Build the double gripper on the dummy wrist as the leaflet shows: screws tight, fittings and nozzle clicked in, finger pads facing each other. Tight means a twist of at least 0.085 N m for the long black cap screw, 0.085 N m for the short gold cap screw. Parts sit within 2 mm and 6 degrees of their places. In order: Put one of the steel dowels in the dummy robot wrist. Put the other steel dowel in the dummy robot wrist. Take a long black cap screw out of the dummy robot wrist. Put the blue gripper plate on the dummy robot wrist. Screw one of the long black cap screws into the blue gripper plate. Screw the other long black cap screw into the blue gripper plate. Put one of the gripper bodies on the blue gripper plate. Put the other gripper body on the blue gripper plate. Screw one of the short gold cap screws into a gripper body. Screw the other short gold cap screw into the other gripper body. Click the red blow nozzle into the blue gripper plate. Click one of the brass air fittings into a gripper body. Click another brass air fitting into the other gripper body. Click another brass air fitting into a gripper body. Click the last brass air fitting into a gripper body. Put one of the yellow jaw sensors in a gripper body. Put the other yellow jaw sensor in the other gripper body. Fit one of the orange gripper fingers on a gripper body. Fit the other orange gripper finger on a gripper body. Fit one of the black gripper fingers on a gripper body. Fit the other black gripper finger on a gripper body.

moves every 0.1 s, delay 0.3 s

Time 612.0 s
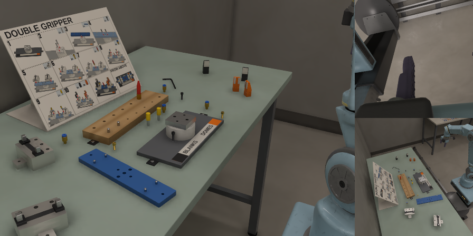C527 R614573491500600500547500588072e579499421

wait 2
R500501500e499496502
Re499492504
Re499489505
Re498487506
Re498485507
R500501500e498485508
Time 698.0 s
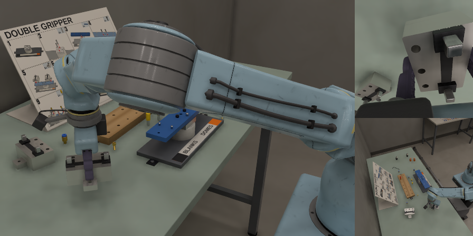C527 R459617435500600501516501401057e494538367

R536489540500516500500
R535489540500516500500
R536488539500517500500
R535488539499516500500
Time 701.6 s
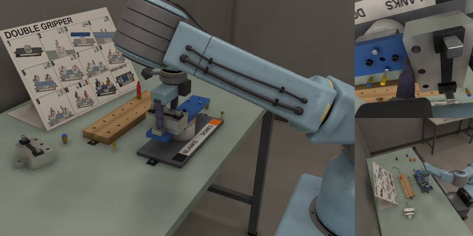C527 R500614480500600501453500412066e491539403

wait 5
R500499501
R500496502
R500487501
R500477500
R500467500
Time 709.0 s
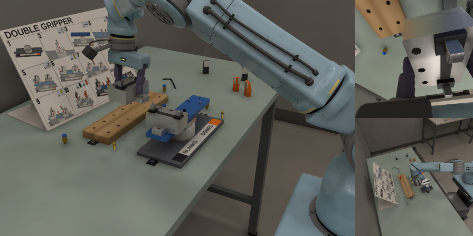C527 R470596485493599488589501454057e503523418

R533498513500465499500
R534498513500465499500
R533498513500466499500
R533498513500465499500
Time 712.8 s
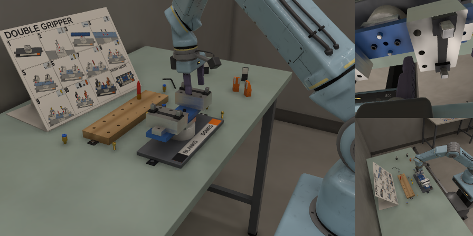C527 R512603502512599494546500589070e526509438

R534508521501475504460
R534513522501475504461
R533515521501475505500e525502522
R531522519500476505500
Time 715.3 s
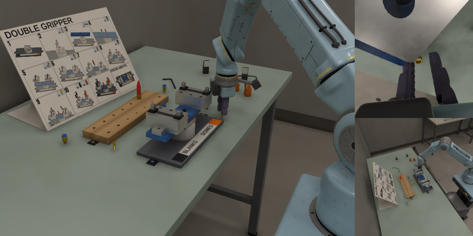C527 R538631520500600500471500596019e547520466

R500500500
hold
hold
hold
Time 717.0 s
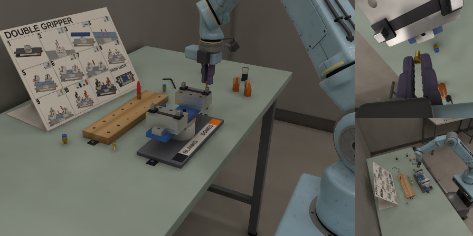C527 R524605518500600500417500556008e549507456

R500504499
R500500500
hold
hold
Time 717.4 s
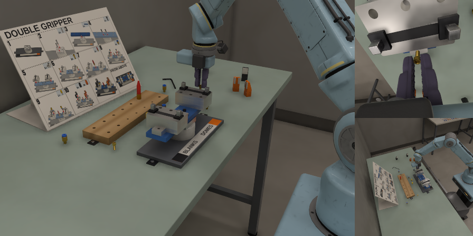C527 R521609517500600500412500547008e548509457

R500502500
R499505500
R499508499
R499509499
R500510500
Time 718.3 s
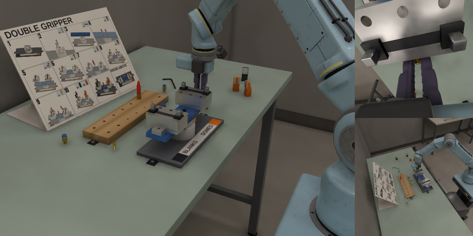C527 R521613517500600500412500547009e547512459

R500501499499514500500
R500501499499525500514
R500500499500519499503
R501501500500505499500
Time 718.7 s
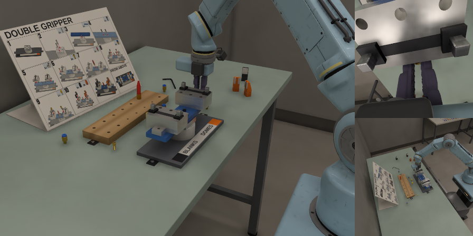C527 R520614517500600500413499549008e546512459

R503501500500487500500e502500501
R506502502500476500500
R505501505500482500500
R504501508
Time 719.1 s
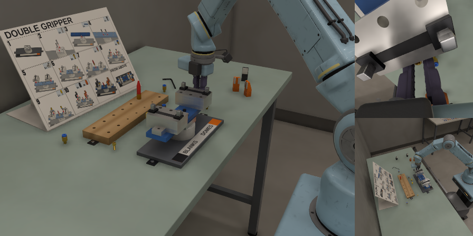C527 R520614517500600500425500566011e545512458

R498501504
R492500497
R491500492
R493500491
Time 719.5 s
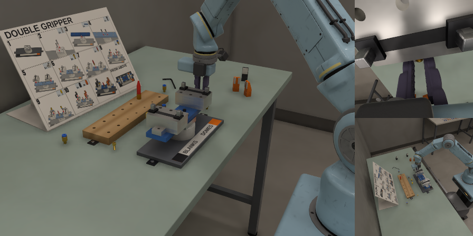C527 R522614519500600500412500547012e547513460

R500500496
R506499502
R508499508
R505500510
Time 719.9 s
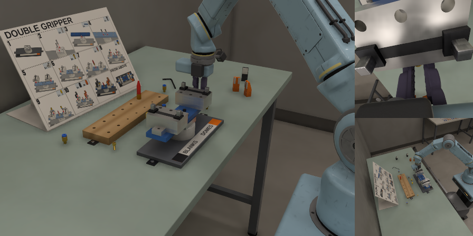C527 R520615516501600500412500547011e546512459

R498500504
R492500497
R491500492
R493500490
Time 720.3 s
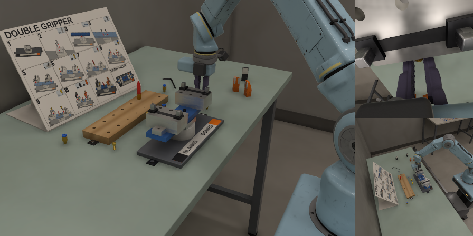C527 R522615519500600500412500547011e547513460

R499500495
R506500502
R509500508
R505500509
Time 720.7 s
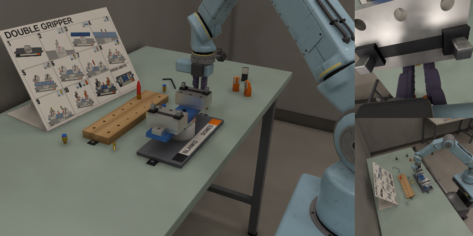C527 R520614517501600500412500547011e546512459

R498500504
R492500498
R491500492
R493500490
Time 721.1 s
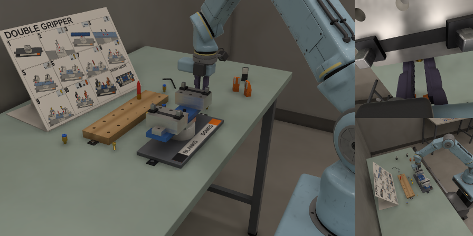C527 R522614519500600500412500547012e547513460

R499500495
R506500502
R509500508
R505500510
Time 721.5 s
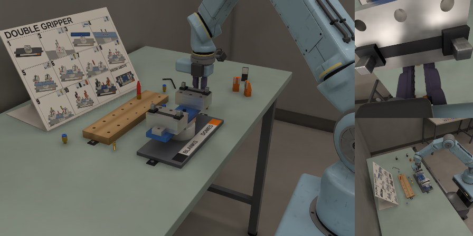C527 R520615516501600500412500547011e546512459

R498500504
R492500497
R491500492
R493500491
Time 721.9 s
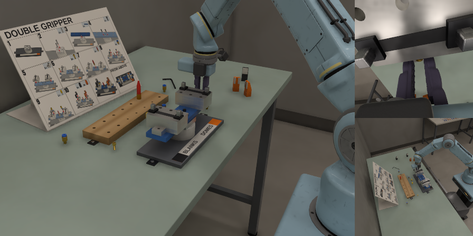C527 R522614519500600500412500547011e548513461

R499500495
R506500502
R509500508
R505500509
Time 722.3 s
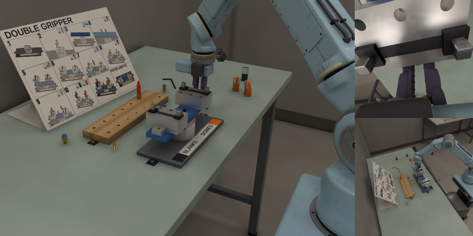C527 R520615516501600500412500547011e546512459

R498500504
R492500497
R491500492
R493500491
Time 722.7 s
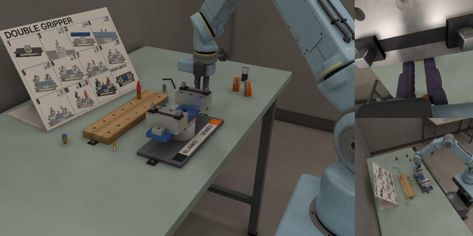C527 R522615519500600500412500547012e548513461

R499500496
R506500502
R509500507e502501503
R505500509
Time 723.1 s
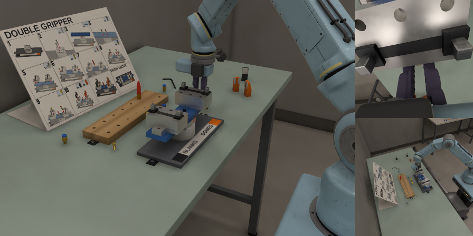C527 R520615516501600500412500547011e547512459

R498500504
R492500497
R490500492
R493500491
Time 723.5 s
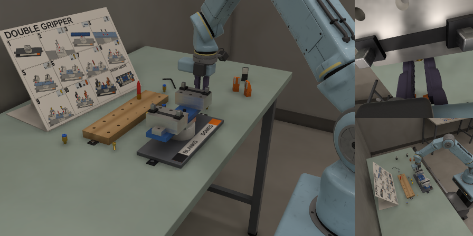C527 R522615519500600500412500547012e547513460

R499500495
R506500502
R509500508
R505500509
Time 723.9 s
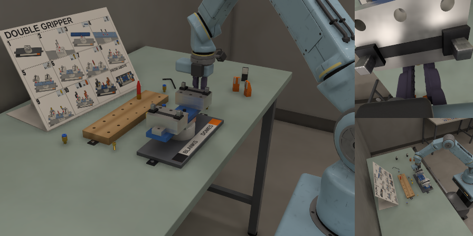C527 R520615516501600500412501547011e546512459

R498500504
R492500498
R494500495
R499500496
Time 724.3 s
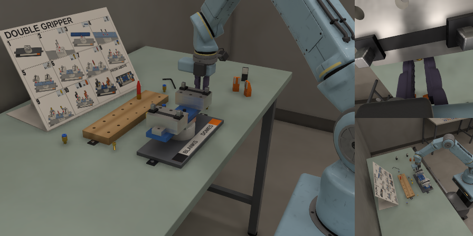C527 R522615519500600500412500547011e547513461

R500500498
hold
hold
R502500499
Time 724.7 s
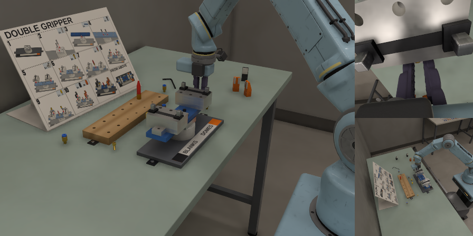C527 R521615518500600500412500547011e547512460

R504500499
R504500503
R504500507
R499500504
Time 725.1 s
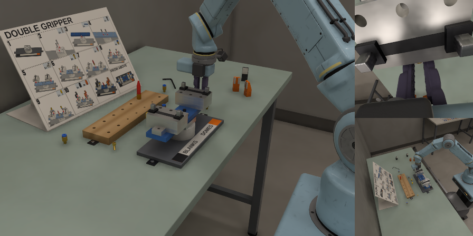C527 R521615517500600500412500547012e547512460

R492500498
R491500492
R493500491
R499500495
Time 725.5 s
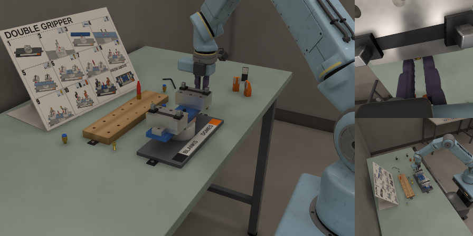C527 R521615519500600500412500547011e547513460

R506500502
R509500508
R505500510
R498500505
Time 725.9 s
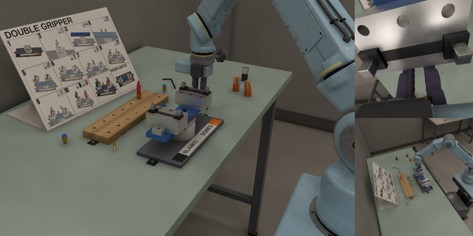C527 R521615517500600500412500547012e547512459

R492500497
R491500492
R493500490
R499500495
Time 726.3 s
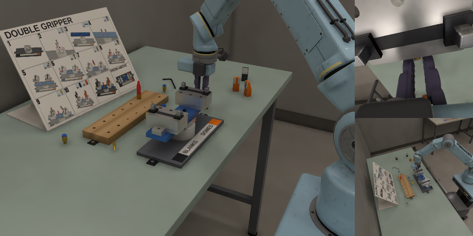C527 R521615519500600500412500547011e547513460

R506499502
R509499508
R505500509
R498500504
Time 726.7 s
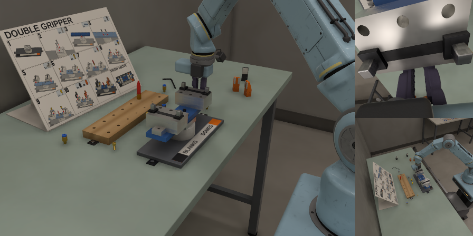C527 R521615517500600500412500547012e547512460

R492500498
R491500492
R493500490
R499500495
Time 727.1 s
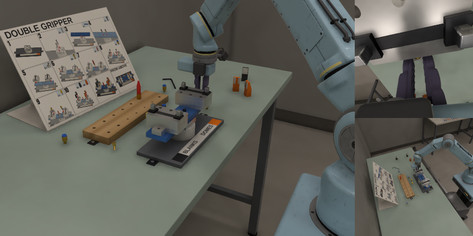C527 R521614519501600500412500547011e547513460

R506500502e502500500
R509500508e502502503
R505500509
R498500504
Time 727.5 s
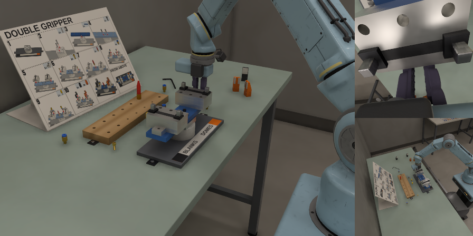C527 R521615517500600500412500547012e547512459

R492500497
R490500492
R493500490
R499500495
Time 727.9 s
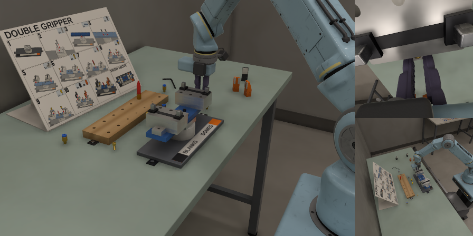C527 R521614519500600500412500547011e546513460

R506500501
R509500508
R505500510
R498500504
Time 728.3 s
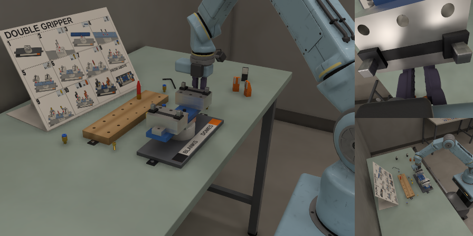C527 R521614517500600500412500547012e547512459

R492500497
R491500492
R493500490
R499500495
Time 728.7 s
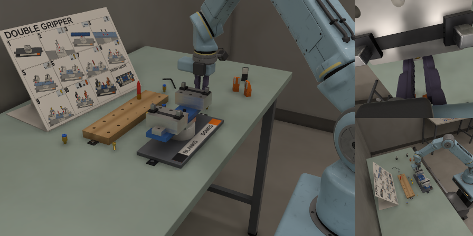C527 R521614519500600500412500547011e547513460

R506500501
R509500508
R505500509
R498500504
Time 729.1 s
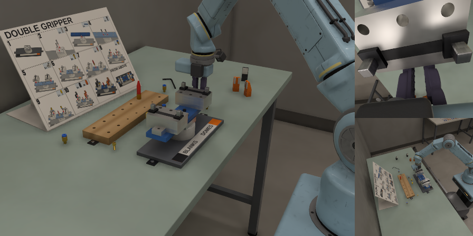C527 R521614517500600500412500547012e547512459

R493500498
R495500496
R499500496
hold
